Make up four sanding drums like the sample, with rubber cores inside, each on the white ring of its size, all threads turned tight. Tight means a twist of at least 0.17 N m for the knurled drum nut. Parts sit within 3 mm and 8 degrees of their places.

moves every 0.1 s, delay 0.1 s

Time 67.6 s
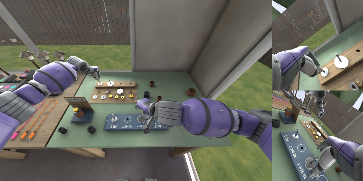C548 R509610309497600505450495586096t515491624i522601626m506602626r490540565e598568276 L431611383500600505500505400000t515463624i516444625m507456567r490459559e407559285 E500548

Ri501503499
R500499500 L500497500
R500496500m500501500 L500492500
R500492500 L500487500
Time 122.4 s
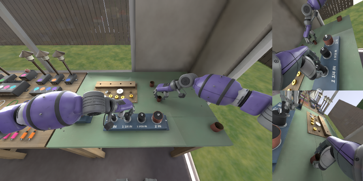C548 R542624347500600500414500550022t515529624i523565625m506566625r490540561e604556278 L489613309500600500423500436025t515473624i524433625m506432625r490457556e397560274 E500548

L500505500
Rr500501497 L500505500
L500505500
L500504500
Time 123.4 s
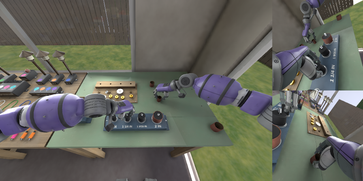C548 R542624347500600500414500550022t515529624i523565625m506566625r489542556e604556278 L489615309500600500423500436025t515473624i524433625m506433624r490457556e398562273 E500548

R498493499 Lt500501500i500499500m500499500
R495492498 L500500500t500501500i500498500m500498500
R491490496 L499495500t500502500i500497500m500497500
R487490493 L500489500t500503500i500497500m500497500
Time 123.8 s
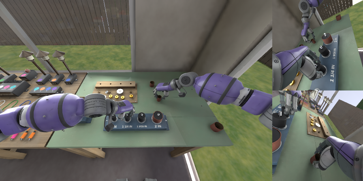C548 R541621346500600500414500550022t515529624i523565625m506566625r489542556e604555278 L489615309500600500423500437029t515475624i524432625m506431625r490457556e398561273 E500548

R482489490 L500480500t500508500i500493500m500493500r500501504
R479489488500499501500e500494503 L500475500t500503500i500498500m500499500r500501505
R476488487 L499477503500501500500t500506500i500494500m500495500r500501505
R475488486500500500500 L498484508500502500500t500508500i500492500m500492500r500501505
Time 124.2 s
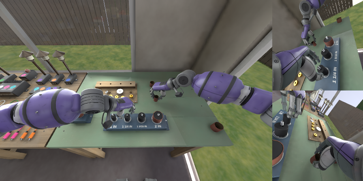C548 R532616342499600500413499550022t515529624i523565625m506566625r489542556e604552280 L489606309500600501422501437039t515480624i524426626m506426625r490458560e397557275 E500548

R475489486 L494493517499503500500t500508500r500501505
R475489487 L491500528500504500500
R474490487 L488506538500506500500
R473490486 L487510544500508500500e505492509
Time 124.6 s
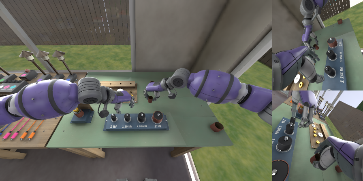C548 R523611336500600500413500550022t515529624i523565625m506566625r489542556e603552281 L487604316500600500420500440055t515488624i524419626m506418625r490459565e396554276 E500548

R474490486 L486512546500508500500
R474490485 L485514548501508500500
R475491486 L485515546501508500500
R473490486 L485514547501508500500
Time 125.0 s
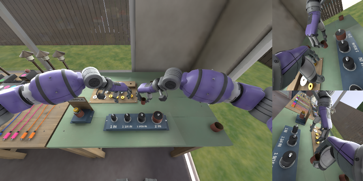C548 R511607330500600500413500550022t515529624i523565625m506566625r489542556e599553285 L481609336500600500413500450055t515488624i524418626m506418625r490459566e400553281 E500548

R473491486 L485514546500508500500
R474491486 L486515542500507501500
R474491485t499511498i500494499r500501499e483500512 L488513536501506501500
R474492485e482499512 L490510529501505500500
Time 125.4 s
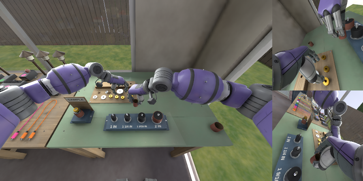C548 R498602323500600500413500550022t515529624i523565625m506566625r489542556e590554291 L474616358500600499408500462055t515488624i524418626m506418625r490459566e414557290 E500548

R473492485 L493507521501503500500
R473492485 L496504512501502501500
R473493485t502511497i499495499 L498503505
R474493486
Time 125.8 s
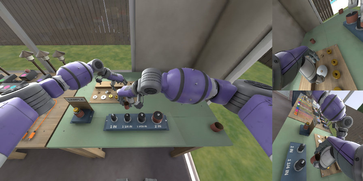C548 R486599317500600500413500550022t514529624i524565625m506566625r489543555e581555296 L471619365500600500406500467055t515488624i524418626m506418625r490459566e420557294 E500548

R475494487
R477496488
R481498489
R484499491
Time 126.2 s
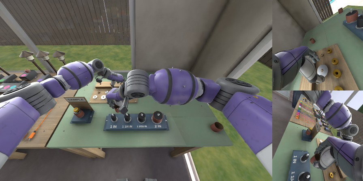C548 R477597312500600500413500550022t515529624i524565626m506566625r489543555e573556298 L471619365500600500406500466055t515488624i524418626m506418625r490459566e420557294 E500548

R487501493
R491504495
R495508497
R499511499
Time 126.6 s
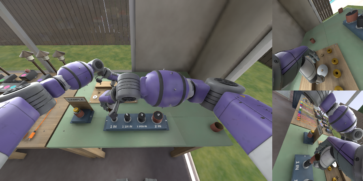C548 R471597309500600500413500550022t515529624i524565626m506566625r489543555e568557300 L471619365500600500406500466055t515488624i524418626m506418625r490459566e420557294 E500548

R500511500
R500511500e501503499
R500509500
R500505501
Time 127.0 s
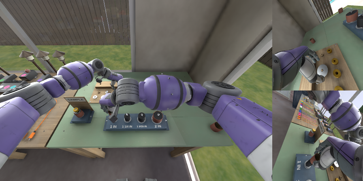C548 R471603308500600500413500550022t515529624i524565626m506566625r489543555e567560299 L471619365500600500406500466055t515488624i524418626m506418625r490459566e420557294 E500548

hold
hold
hold
R500501500 L500501500
R500503500 L499502500
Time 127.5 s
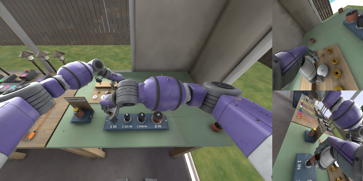C548 R471603308500600500413500550022t515529624i524565626m506566625r489543555e567560298 L471619365500600500406500466055t515488624i524418626m506418625r490459566e420557294 E500548

R500503500 L499504500500499499500
R500503500 L500505500
R500503500 L500505500500500500500
R500503500 L500505500
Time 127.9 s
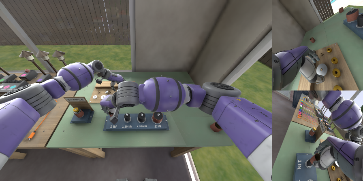C548 R471605308500600500413500550022t515529624i524565626m506566625r489543555e567561298 L471621365500600500406500466055t515488624i524418626m506418625r490459566e420558293 E500548

R500503500 L500506500
R500503500 L500506500
R500503500 L500505500
R500503500 L500505500
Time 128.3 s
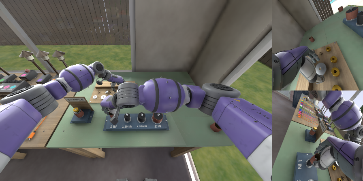C548 R471606308500600500413500550022t515529624i524565626m506566625r489543555e567561298 L471623365500600500406500466055t515488624i524418626m506418625r490459566e421560293 E500548

R500504500t502511497i499494498m500496499 L500505501
R500504500 L500505500
R500505500 L500505500
R500506500 L500504500
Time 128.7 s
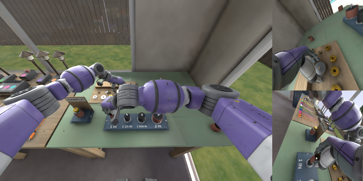C548 R470607308500600500413499550022t515529624i524565625m506566625r489543555e567562297 L471625365500600500406500466055t515488624i524418626m506418625r490459566e422560293 E500548

R501507500
R500505500
R500505500 Lt500494500i500505500m500505500
R500505500
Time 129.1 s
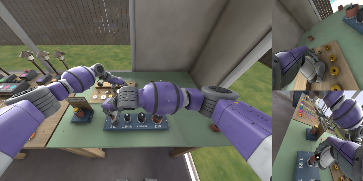C548 R471610308500600500413500550022t515529624i524565625m506567625r489543555e568564297 L471626365500600500406500466054t515487624i524419626m506419625r490459566e422561293 E500548

R500505500 Lt500494500i500505500
R500505500 Lt500496500i500505500m500504500
R500505500 Lt500501500m500504500
R500505500 Lt501500500i500501500m500500501
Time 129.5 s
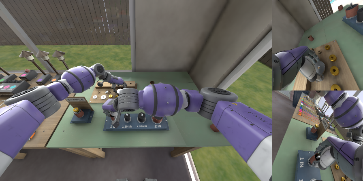C548 R471612308500600500413500550022t515529624i524565625m506567625r489543555e568565296 L471626365500600500406500466044t515483624i524424626m506424625r490459566e422561293 E500548

R500505500 Lt501494499i499502499m500501500r500500499
R500506500 Lt501487498i499504499m500503499r500500497
R500505500 Lt501486498i499506499m500505498
R500503500 Lr500500497
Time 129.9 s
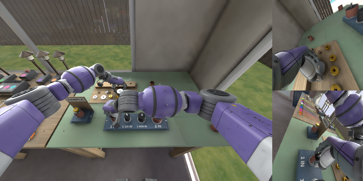C548 R471615308500600500413500550022t515529624i524566625m506567625r489543555e568566295 L471626365500600500406500466043t515481624i524424625m506424625r490459564e422561293 E500548

Lt501487498i499508499m500506499r500500497
hold
Lr500500497
hold
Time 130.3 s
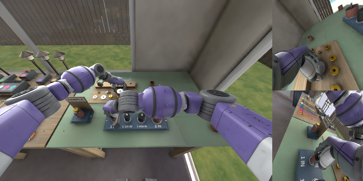C548 R471615308500600500413500550022t515529624i524565625m506567625r489543555e568566295 L471626365500600500406500466042t515481624i524424625m506425625r490459561e422561293 E500548

Lr500499497
Rt501505498i499497499m500498499 L500499500
R500500500500501500500t499500500i500499500m500499500 L500498500
Rt500499500i500501500m500501500 L500496500t500487498r500499498
R500500500500501500500t500499500i500502500m500502500 L500494500
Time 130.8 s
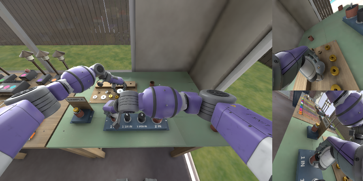C548 R471615308500600500414500551024t515527624i524566625m506567625r489543555e568566295 L471625365500600500406500466042t515481624i524424625m506425625r490458557e422560293 E500548

R500497500t500499500i500503500m500503500 L501493500
R500492500t500498500i500503500m500503500 L501493499
R500484500t500492500i500507500m500507500r500498504 L503493497e495493500
R500476500m500505500r501497506 L506492494
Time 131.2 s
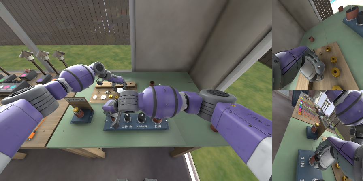C548 R471613308500600500414500551028t515526624i524569625m506570625r489543555e567566295 L471623365500600500406500466042t514481624i524424625m506425625r490458556e421560293 E500548

R502474500t500495500i500504500m500503500r501497507 L510491491500499500500
R506479499500499500500t500493500i500506500m500506500r500499506e506485506 L513491487
R517485499500498500500t500491500i500508500m500508500r500500505 L516490485500499500500
R530489499500497500500 L519489483500498500500
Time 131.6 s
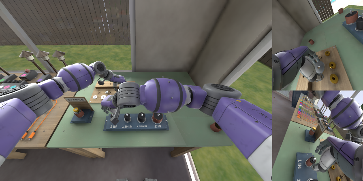C548 R472604308500600500414499551042t515518624i524575625m506576625r490540563e569560298 L475619361500600500406500465042t514481624i524425625m506425625r490458556e417557292 E500548

R542493498500497500500 L521488482
R549496497500497500500 L521489481499498500500
R553498496499497500500 L521490480
R553499496 L520491481500498499500
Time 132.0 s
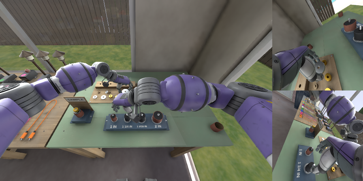C548 R489600307499600501412499547056t515511624i524582625m506582625r490540566e586556292 L484614354500600500407500462042t514481624i524425625m506425625r490458556e414555291 E500548

R554500496500500499500e548483466 L521491480
R553502496500502499500e544482463 L521491480500499500500
R553502497500503500500 L522491481500498500500
R554503497499504500500 L522492480499498500500t502487498r500499500
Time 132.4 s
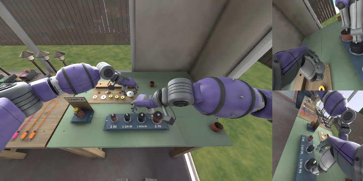C548 R512600306500600501412499547057t515511624i524582625m506583625r490540566e607550278 L493610345500600500408501460042t514481624i524425625m506425625r490458556e413554291 E500548

R553503497499505499500 L521492480
R554504496500507499500 L521492480500499500500
R554504496500508500500 L521493480500498500500e506497505
R553505496499509500500 L522493480500498500500
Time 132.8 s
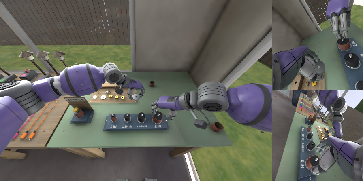C548 R535601304500600501416499554057t515511624i524582625m506583625r490540566e621542257 L502607336500600500409500458042t514481624i524424625m506425625r490457556e415554292 E500548

R554506497499511500500 L522493480500498500500
R553506497500512500500 L521493481500498500500
R552506497500513499500 L521495480
R553506497500514499500 L522495480500498500500
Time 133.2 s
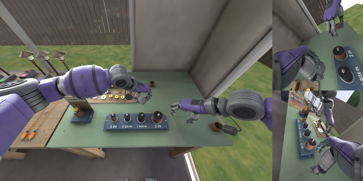C548 R558604302499600501425499566057t515511624i524582625m506583625r490540566e627533237 L512604328500600500411500455042t515481624i524424625m506425625r490457556e419554294 E500548

R553507497500515500500 L522495480
R554508496500517500500e498487473 L522496480500498500500
R552509496500518500500e498490475 L520498481
R549509497500518500500 L519499482500499500500
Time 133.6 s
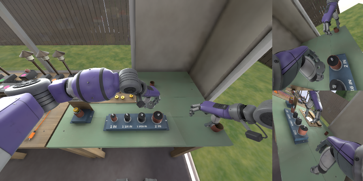C548 R585607301499600501445499584057t515511624i524582625m506583625r490540566e627525220 L523602318500600500412500452042t515481624i524424625m506425625r490457556e427556297 E500548

R547509497499518500500 L517500485500499500500
R545511497499518499500 L514502487
R539511498500516499500 L511504490500499500500
R531511498500513500500 L508506493
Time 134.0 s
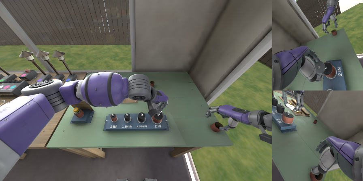C548 R605612299500600500469500595057t515511624i524582625m506583625r490540566e627522216 L529602312500600500413500451042t515481624i524424625m506425625r490457556e433559298 E500548

R523511498500510500500 L505506495
R513510499500506499500 L502505498
R506507500500503499500
L500501500
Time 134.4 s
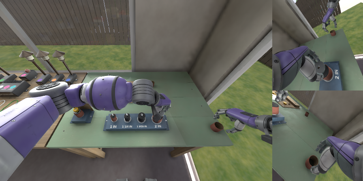C548 R613616299500600500482500598057t515511624i524582625m506583625r490540566e627523217 L531604310500600500413500450042t515481624i524424625m506425625r490457556e434560298 E500548

hold
R500500500500500500500
hold
hold
R499501499 L499501500499499500500
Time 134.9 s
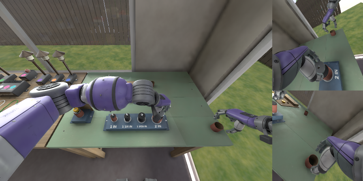C548 R613616299500600500483500598057t515511624i524582625m506583625r490540566e627523217 L531604310500600500413500450042t515481624i524424625m506425625r490457556e434560298 E500548

R498502499 L499502501
R498503500 L499503501
R499505500 L499504500
R500506500 L500505500
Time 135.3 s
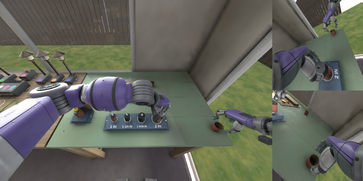C548 R613618299500600500483500598057t515511624i524582625m506583625r490540566e627524218 L531606310500600499414500450042t515481624i524424625m506425625r490457556e434561298 E500548

R500506500 L500504500
R500505500 L500503500
R500505500 L500503500e500498501
R500506500 L500503499
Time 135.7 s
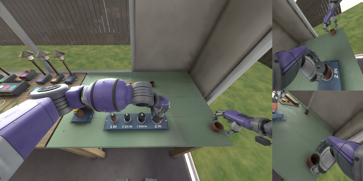C548 R613620299500600500483500598057t515511624i524582625m506583625r490540566e627524219 L531607310500600499414500450042t515481624i524424625m506425625r490457556e434562297 E500548

R500506500 L500504500
R500505500 L500505500
R500505500 L500505500
R500505500 L500505500
